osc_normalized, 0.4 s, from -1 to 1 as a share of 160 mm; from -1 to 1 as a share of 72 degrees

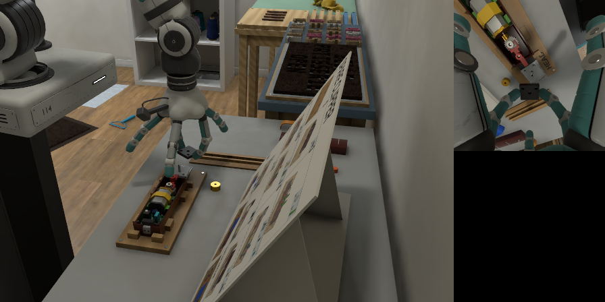R 413 69 883, 0 0 -100, -17 99 0, 157, tips 0 -119 127, 112 -36 129, 15 20 147, -67 93 131, -24 -7 147. Base. Camera 788 -694 1364, -30 82 -50, 94 34 0

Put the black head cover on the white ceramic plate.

[-0.061, -0.093, -0.022, 0.001, 0.001, 0.387, -0.94, 0.000, 0.000, 0.000, 0.000, 0.000, 0.000, 0.000, 0.000, 0.000, 0.000, 0.000, 0.000, 0.000, 0.000, 0.000, 0.000, 0.000, 0.000]
